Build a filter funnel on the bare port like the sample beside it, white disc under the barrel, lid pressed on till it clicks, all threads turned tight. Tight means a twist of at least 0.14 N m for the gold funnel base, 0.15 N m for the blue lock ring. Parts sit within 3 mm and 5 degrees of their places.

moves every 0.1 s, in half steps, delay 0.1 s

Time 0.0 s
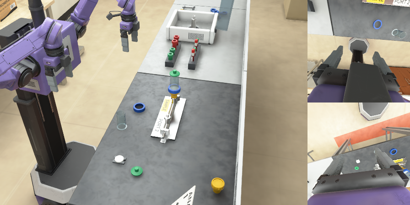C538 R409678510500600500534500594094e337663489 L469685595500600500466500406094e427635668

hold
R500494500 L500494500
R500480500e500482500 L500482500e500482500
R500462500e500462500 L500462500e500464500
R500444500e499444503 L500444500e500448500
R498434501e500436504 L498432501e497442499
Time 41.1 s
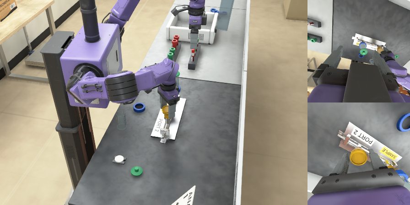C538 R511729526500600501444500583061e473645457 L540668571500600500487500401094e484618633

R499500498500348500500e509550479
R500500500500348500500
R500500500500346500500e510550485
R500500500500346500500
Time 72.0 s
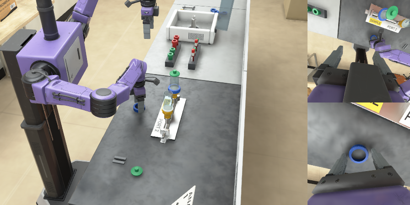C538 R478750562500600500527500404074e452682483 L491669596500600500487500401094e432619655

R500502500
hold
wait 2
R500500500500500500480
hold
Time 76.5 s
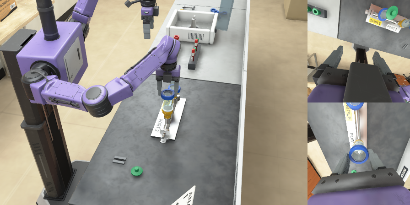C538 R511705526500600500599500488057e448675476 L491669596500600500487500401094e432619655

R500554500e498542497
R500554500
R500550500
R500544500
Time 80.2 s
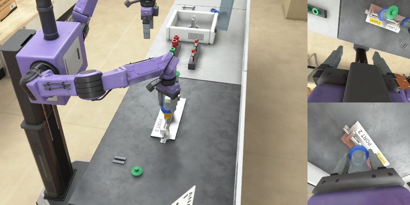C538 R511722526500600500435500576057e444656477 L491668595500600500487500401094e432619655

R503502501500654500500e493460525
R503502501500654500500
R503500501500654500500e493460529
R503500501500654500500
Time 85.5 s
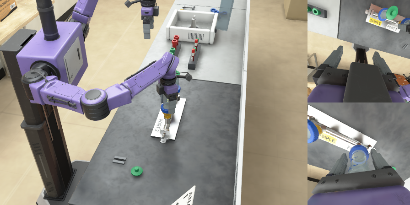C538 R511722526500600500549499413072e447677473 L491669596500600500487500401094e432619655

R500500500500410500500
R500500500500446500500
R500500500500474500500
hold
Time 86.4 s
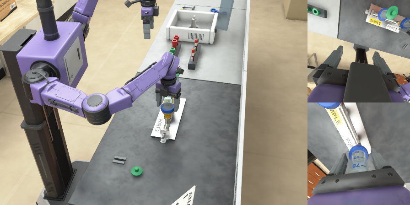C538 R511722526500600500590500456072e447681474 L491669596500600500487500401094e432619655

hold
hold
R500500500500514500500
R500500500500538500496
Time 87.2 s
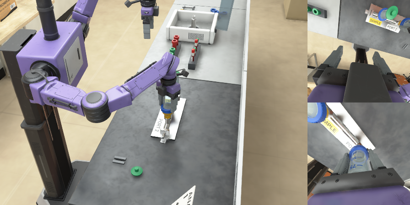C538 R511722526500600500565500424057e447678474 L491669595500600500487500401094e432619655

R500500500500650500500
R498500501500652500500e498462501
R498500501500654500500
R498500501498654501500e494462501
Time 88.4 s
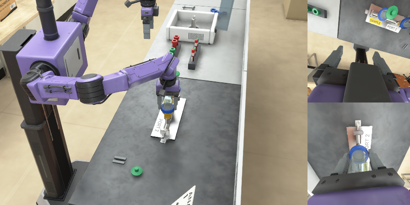C538 R511722526500600500402500519057e445660475 L491668595500600500487500401094e432619655

R501500502500654500500
R502500503500652500500e494460522
R502500503500652500500
R504500502500654500500e494460526
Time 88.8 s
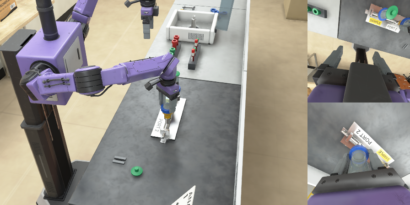C538 R511723526500600500447500585057e444653478 L491668595500600500487500401094e432619655

R503500501500654500500
R503500501500654500500e492460530
R503500501499654498500
R503500501499654498500e491460537
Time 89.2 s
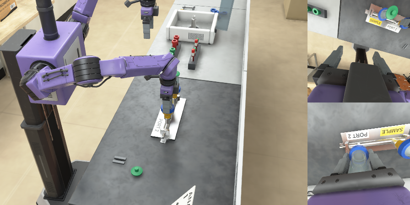C538 R511723526500600500528500596057e443647482 L491668596500600500487500401094e432618655

R503500501499654498500
R503500501500654500500
R502500499500652500500e491462549
R502500499500652500500
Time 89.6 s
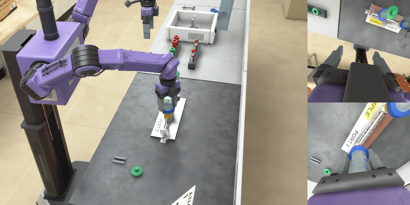C538 R511723526500600500590500544057e441640489 L491668595500600500487500401094e432619655

R502500499497642499500e492470546
R502500499498624501500
R502500499498592501500e493480541
R502500499500554500500
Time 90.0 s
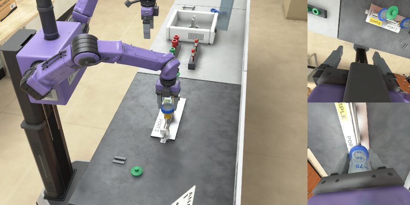C538 R511723526500600500596500472057e440635496 L491668596500600500487500401094e432618655

R502500499500526500500
hold
hold
hold
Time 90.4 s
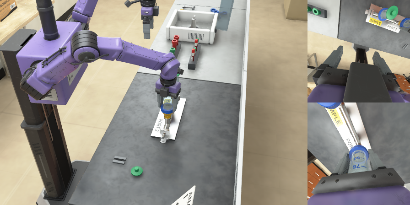C538 R511723526500600500590500456057e440633500 L491668596500600500487500401094e432618655

hold
R499498498500500500515
hold
hold
R500500500
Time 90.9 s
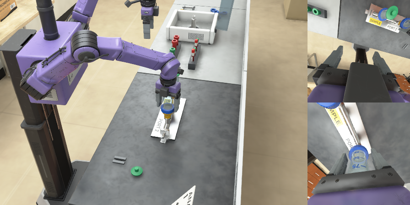C538 R511723526500600500590500456072e439633500 L491669596500600500487500401094e432618655

R500500500500486500500
R501500502500460500500
R500500500500426500500
R500500500500392500500e507522459
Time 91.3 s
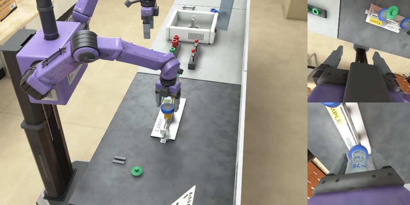C538 R511723526500600500592500462072e440634499 L491669596500600500487500401094e432618655

R499502498500368500500
R499500498500356500500
R500500500500350500500e510536448
R500500500500348500500
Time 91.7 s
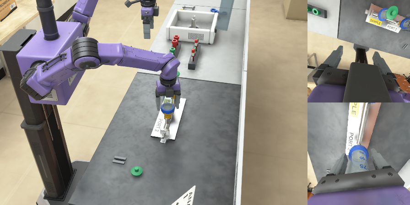C538 R511723526500600500597500524072e441637493 L491669596500600500487500401094e432619655

R500500500500346500500
R500500500500346500500e509544456
R500500500500348500500
R500500500501348502500
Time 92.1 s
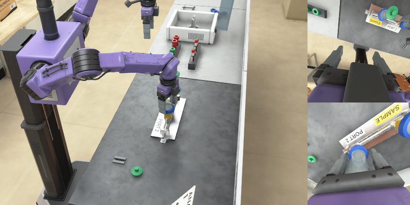C538 R511723526500600500548500588072e442643486 L491669596500600500487500401094e432618655

R502500499500348500500e509546467
R500500500500346500500
R500500500500346500500e508548470
R499500498500346500500
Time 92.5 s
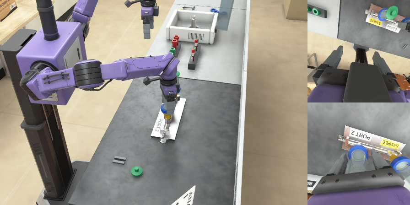C538 R511723526500600500468500595072e444650480 L491669596500600500487500401094e432619655

R499500498500348500500
R499500498500348500500e509544483
R500500500500348500500
R500500500500346500500e509546488
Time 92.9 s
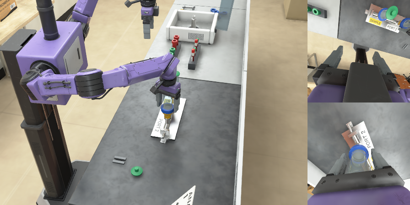C538 R511723526500600500408500540072e445656477 L491669595500600500487500401094e432618655

R500500500500346500500
R500500500500346500500e506542490
R500500500500348500500
R500500500500348500500e505544493
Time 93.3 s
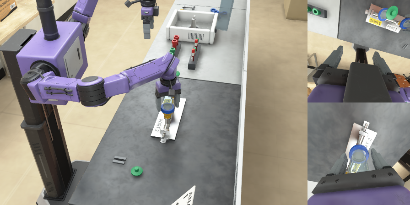C538 R511723526500600500409500459072e445663475 L491669596500600500487500401094e432618655

R500500500500348500500
R500500500500346500500e503546494
R500500500500346500500
R500500500500346500500
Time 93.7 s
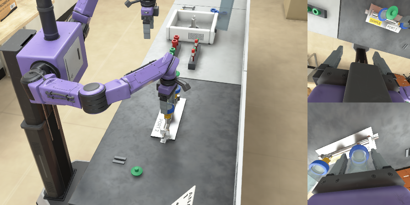C538 R511723526500600500468500405072e446670474 L491669596500600500487500401094e432619655

R500500500500346500500e505542502
R500500500500346500500
R500502500501358502500
R500502500500378500500e502536503 Le500500500
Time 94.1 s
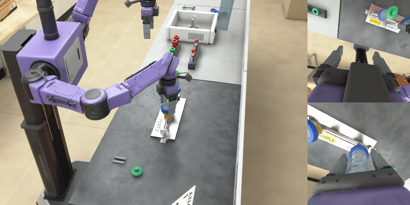C538 R511723526500600500549500413072e447676473 L491669596500600500487500401094e432618655

R500500500500410500500
R500500500500446500500
R500500500500474500500
R500500500
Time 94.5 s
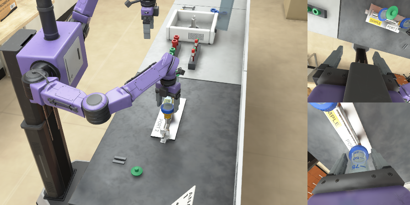C538 R511723526500600500588500452072e447681474 L491669596500600500487500401094e432618655

hold
hold
hold
R500500500500500500482
hold
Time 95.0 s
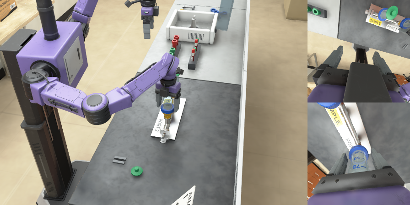C538 R511723526500600500590500456072e447681474 L491669596500600500487500401094e432618655

hold
hold
R500500500500512500500
R500500500500534500496
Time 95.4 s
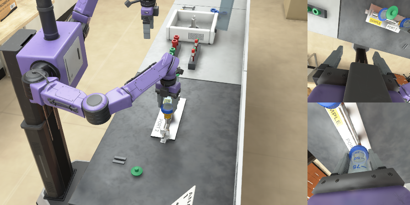C538 R511723526500600500590500456057e447681474 L491669596500600500487500401094e432618655

R500500500500568500500
R500500500500604500500e499472498
R500500500500630500500
R500500500500644500500e496466498
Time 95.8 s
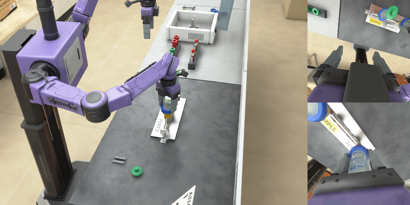C538 R511723526500600500567500426057e447678474 L491669595500600500487500401094e432618655

R500500500500650500500
R498500501500652500500e495462498
R498500501500654500500
R498500501500654500500e498464504
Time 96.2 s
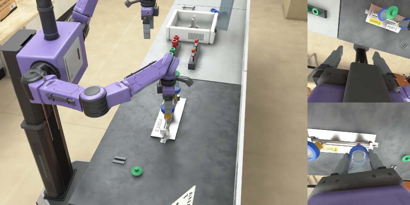C538 R511723526500600500493500400057e446672473 L491669595500600500487500401094e432619655

R498500501500654500500
R498500501500652500500e497464506
R499500503500652500500
R499500503500654500500e496462509
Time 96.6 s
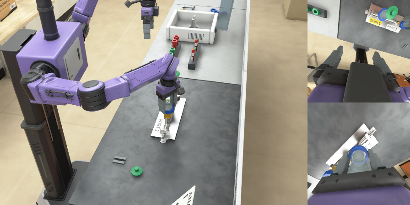C538 R511723526500600500422500438057e446666474 L491669595500600500487500401094e432619655

R499500503500654500500
R499500503500654500500
R499500503500654500500e495458516
R501500502500654500500
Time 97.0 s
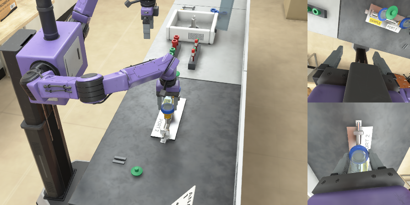C538 R511723526500600500401500516057e445660475 L491668595500600500487500401094e432618655

R502500503500654500500e495462519
R502500503500652500500
R502500503500652500500e495462524
R504500502500654500500
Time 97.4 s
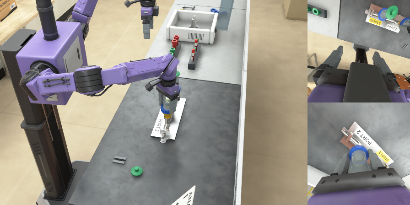C538 R511723526500600500445500584057e444653478 L491668595500600500487500401094e432618655

R503500501500654500500e493458529
R503500501499654498500
R503500501499654498500e492458534
R503500501497654499500
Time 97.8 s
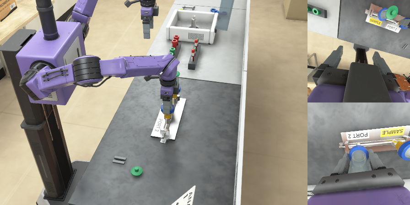C538 R511723526500600501525499597057e443646483 L491668595500600500487500401094e432618655

R503500501498654501500e491462542
R503498501498652501500
R502498499498648501500
R502498499497642499500e490468547
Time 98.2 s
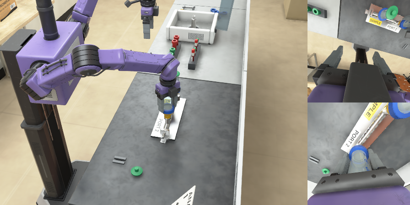C538 R511723526500600501588500547057e442640489 L491668595500600500487500401094e432618655

R502498499497628499500
R502498499499610498500
R502498499500590500500
R502498499500568500500
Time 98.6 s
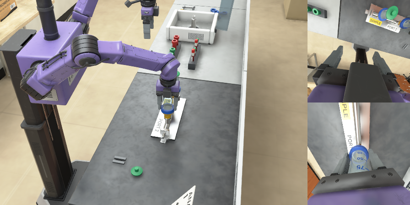C538 R511723526500600500598500481057e440635496 L491669596500600500487500401094e432619655

R502498499500548500500
R502498499499530498500
R500498500499516498504
hold
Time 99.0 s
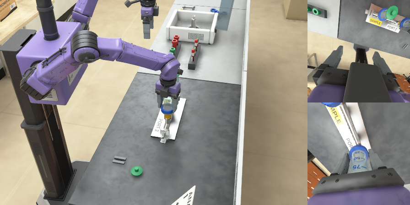C538 R511723526500600500591500458058e440634500 L491668596500600500487500401094e432619655

hold
hold
R500500500500502500500
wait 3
R500500500500502500515
hold
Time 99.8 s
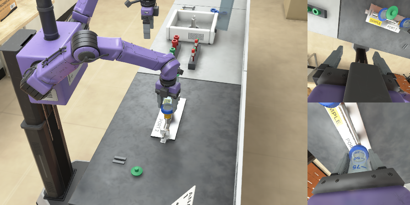C538 R511723526500600500590500457057e440633500 L491668596500600500487500401094e432619655

hold
hold
R500492500
R500480500e493490508
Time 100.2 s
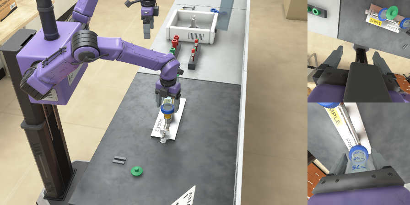C538 R511723526500600500590500456072e440633500 L491669596500600500487500401094e432619655

R500456500e483478519
R500426500e474468519
R500404500e471466514
R498394501e471470505
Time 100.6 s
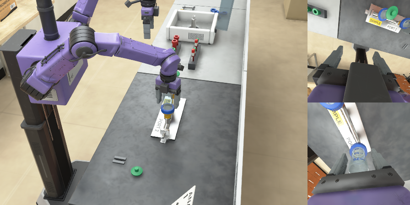C538 R511716526500600500590500456072e438631502 L491669595500600500487500401094e432619655

R497408495500498500500
R492432486500494500500
R484464468500492500500
R472494442500488500500
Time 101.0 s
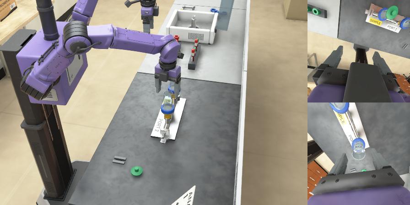C538 R511702525501600500590499457072e433626502 L491669596500600500487500401094e432619655

R459524415500486500500
R447544394501486502500e461486423
R439558380501484502500e460494413
R436566375501484502500e459500411
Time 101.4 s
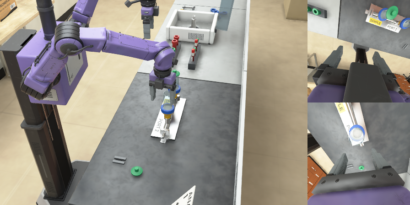C538 R505705512501600500593499464072e428624495 L491668596500600500487500401094e432619655

R436572375500484500500e457508412
R437574377498484501500e459514415
R436576380498482501500
R436578380500482500500
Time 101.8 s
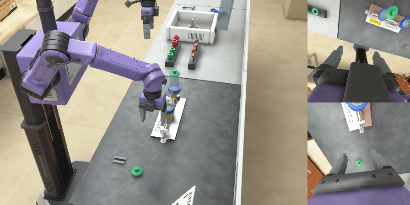C538 R495717493500600500596500472072e421624481 L491669595500600500487500401094e432619655

R437580381500484500500
R440580387500484500500e466534427
R446574397498484501500e470536434
R455566413498486501500
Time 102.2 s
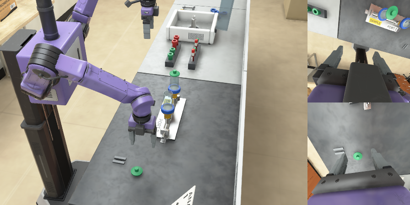C538 R485729474501600500598499481072e415628469 L491668595500600500487500401094e432619655

R464554433498490501500
R476540454500492500500
R484526472
hold
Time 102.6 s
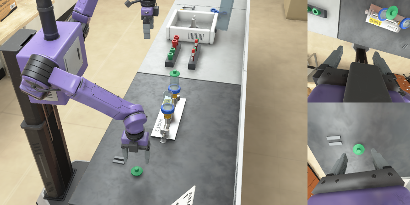C538 R480737464500600500599500487072e412633461 L491669595500600500487500401094e432618655

hold
hold
hold
R500508500498500501466
R502518499
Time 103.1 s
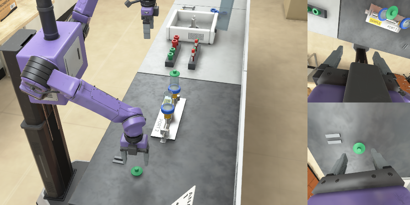C538 R479739463500600500599500488072e411634460 L491669596500600500487500401094e432618655

R502534499
R502546499e521522493
R502550499
R500546500
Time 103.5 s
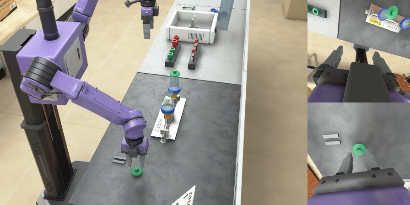C538 R479743463500600500599500488038e414635460 L491669596500600500487500401094e432618655

R500534500
R500522500
R500512500
hold
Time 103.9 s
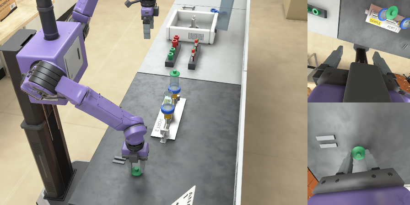C538 R479749462500600500599500488038e417638459 L491669595500600500487500401094e432618655

hold
hold
R500500500500500500473
hold
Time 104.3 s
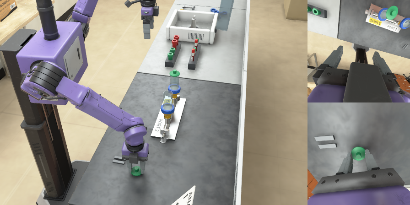C538 R480750462500600500599500488038e417639459 L491669595500600500487500401094e432618655

hold
hold
R500498500
R499488503500500500495
R500472504
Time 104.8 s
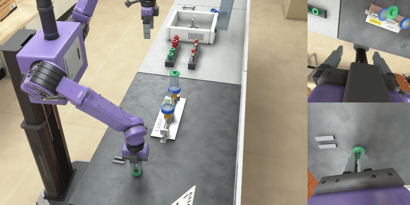C538 R480750462500600500599500488015e417639459 L491669595500600500487500401094e432618655

R508450518
R516430537e485470518
R529410559500498500500
R538398580
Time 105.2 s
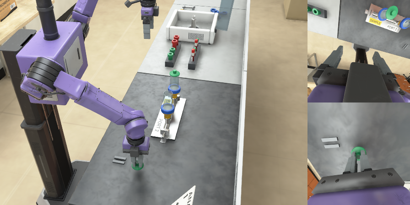C538 R481742466500600500599500488015e416636461 L491669595500600500487500401094e432618655

R546392593500496500500
R548392601e513460555
R551394607502496499500e515466556
R552396608502496499500e521472557
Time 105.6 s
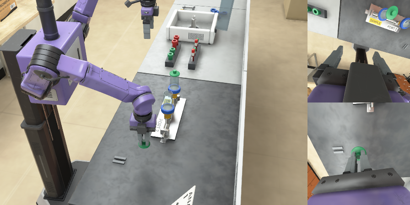C538 R488725480500600499599500490015e416629468 L491669596500600500487500401094e432618655

R553400610503494501500e525474564
R552404613e531480567
R554408616500494500500e536484572
R556414620e539490577
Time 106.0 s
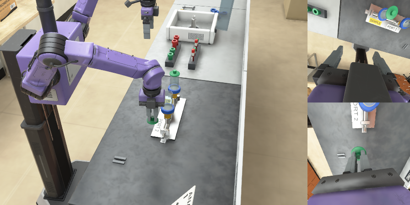C538 R496709497500600500600500492015e420624478 L491668595500600500487500401094e432618655

R557422622500496500500e544498578
R556436620500496500500
R549458608502496499500
R543480593502496499500
